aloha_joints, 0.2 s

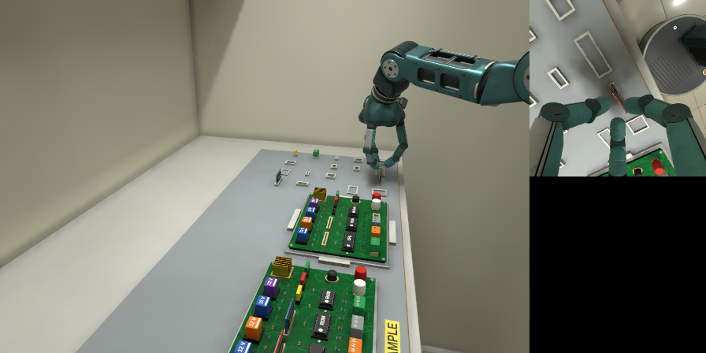R joints 53 10 86 -18 -63 -155, 301 -351 64, -7 2 -100, -25 97 3, 19, tips 0 -19 152, 15 9 151, -15 9 151. Torso joints 826. Base. Camera 560 524 388, 1 -92 -38, -100 -1 0
[0.918, 0.182, 1.502, -0.322, -1.092, -2.708, 0.13, 0.000, -0.019, 0.152, 0.015, 0.009, 0.151, -0.015, 0.009, 0.151, 0.826, 0.000, 0.000, 0.000]

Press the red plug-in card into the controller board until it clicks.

[0.916, 0.183, 1.431, -0.337, -1.025, -2.678, 0.08, 0.000, -0.014, 0.150, 0.009, 0.006, 0.148, -0.009, 0.005, 0.148, 0.826, 0.000, 0.000, 0.000]
